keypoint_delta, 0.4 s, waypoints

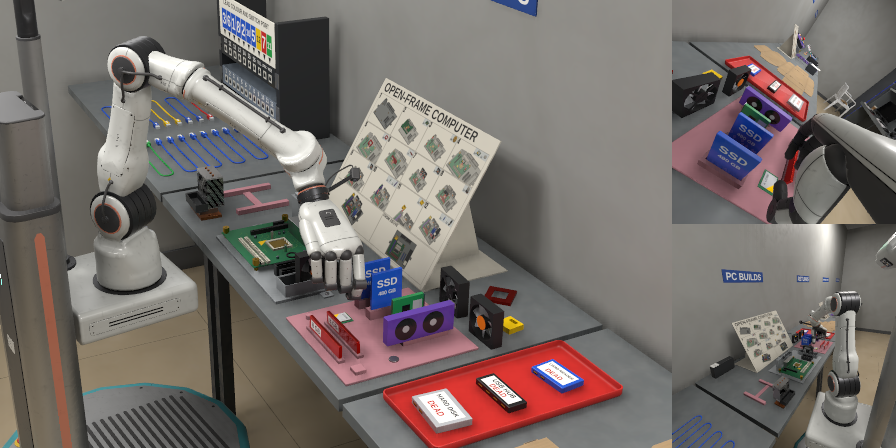R 11 1023 1862, 2 100 -3, 44 -4 -90, 24, tips 23 34 154, 24 98 156, 9 62 105, -14 57 94, -30 55 85. Base. Camera 1888, 0 42 91, 100 0 0

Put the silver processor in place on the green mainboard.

R511561505502501496498501504t500500500i500500500m500500500r500500500l500500500
